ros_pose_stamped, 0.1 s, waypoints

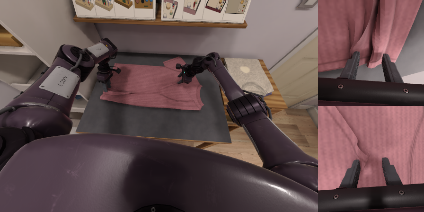R 678 -23 44, 26 37 -89, 94 12 32, 40. L 510 455 35, -35 10 -93, -94 -8 34, 40. Base. Head 11 62. Camera 121 15 661, 46 9 -88, 20 -98 0
right_pose: {position: {x: 0.6780, y: -0.0225, z: 0.0444}, orientation: {x: -0.622, y: -0.748, z: -0.229, w: 0.019}}
right_gripper: {position: 0.0396}
left_pose: {position: {x: 0.5104, y: 0.4553, z: 0.0347}, orientation: {x: 0.716, y: -0.673, z: -0.165, w: 0.085}}
left_gripper: {position: 0.0404}
base: {forward: 0.0000, left: 0.0000, turn_left: 0.000}
head: {pan: 0.198, tilt: 1.081}

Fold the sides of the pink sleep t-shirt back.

right_pose: {position: {x: 0.6832, y: -0.0218, z: 0.0575}, orientation: {x: -0.619, y: -0.746, z: -0.244, w: 0.007}}
left_pose: {position: {x: 0.5198, y: 0.4515, z: 0.0478}, orientation: {x: 0.721, y: -0.670, z: -0.161, w: 0.077}}
left_gripper: {position: 0.0419}
